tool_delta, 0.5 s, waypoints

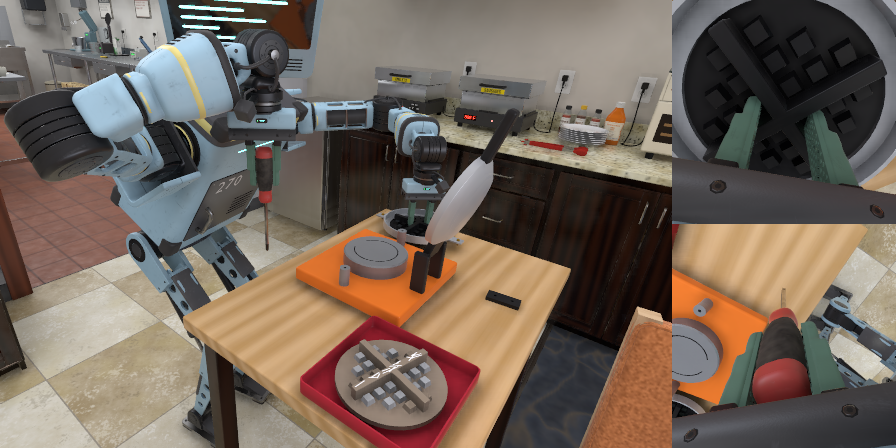R -116 245 704, 1 100 0, -100 1 -9, 29. L 259 474 1054, 0 100 -1, -99 0 -11, 37. Base. Camera 520, 2 42 91, 100 -5 0

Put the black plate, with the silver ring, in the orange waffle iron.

R500501499500500500471 L508507409500500506490 B500500500
